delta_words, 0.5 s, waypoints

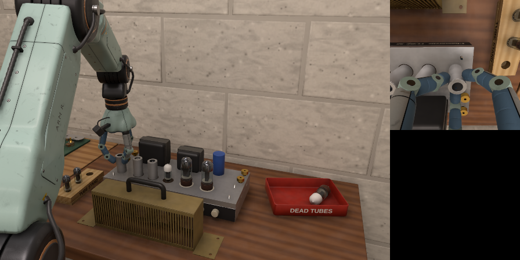R -207 425 869, 0 100 1, -63 0 77, 22, tips 0 -17 145, 20 9 147, -15 9 146. Base. Camera 1408, 0 37 93, 100 0 0

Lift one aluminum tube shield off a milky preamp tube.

R left 1 down 1 open 11t500494501i504502500m495503500 B500500500
